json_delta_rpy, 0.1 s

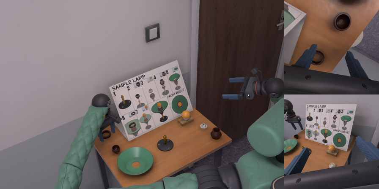R 567 14 274, 54 79 -29, 84 -54 9, 110. L 566 617 76, 0 0 -100, -65 76 0, 68. Camera -622 494 1220, 79 -5 -61, -11 -99 -7

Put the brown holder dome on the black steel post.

{"left": {"position": {"x": -1.6, "y": -0.4, "z": 0.3}}}
